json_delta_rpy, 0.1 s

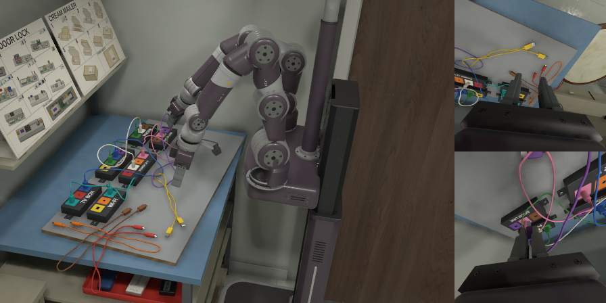R 488 -206 146, 46 -24 -85, 49 87 1, 12. L 331 262 203, 24 3 -97, -10 100 0, 36. Base. Camera -19 1512 1074, 14 -85 -51, -98 -19 6

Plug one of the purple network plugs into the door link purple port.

{"right": {"position": {"x": 4.2, "y": -5.8, "z": 1.5}, "rotation": {"roll": -0.1, "pitch": -0.3, "yaw": -4.0}, "grip": 0.09}}
